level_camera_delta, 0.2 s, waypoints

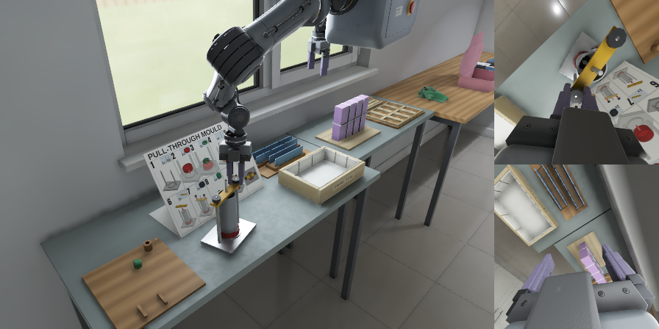R 290 424 1515, 0 100 0, -36 0 93, 94. L -47 614 952, -2 99 -16, -99 0 12, 24. Base. Camera 799, -1 51 86, 100 2 0

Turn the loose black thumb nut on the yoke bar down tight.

R500500500 L499500501500554500491 B500500500
